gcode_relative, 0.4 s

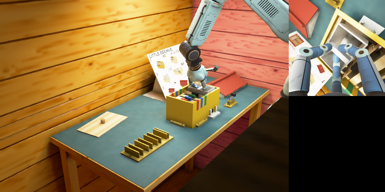R 405 -173 128, -12 -53 -84, 27 80 -54, 16, tips 0 -21 146, 12 6 146, -13 6 147. Base. Camera 98 1192 663, 38 -84 -39, -92 -40 -3

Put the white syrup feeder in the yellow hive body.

G91 G1 X0.5 Y-0.1 Z-12.1 A0.0 B0.0 C0.0 S1.6
M100 (index) 8.6 2.4 3.9
M100 (middle) -7.6 1.7 3.5
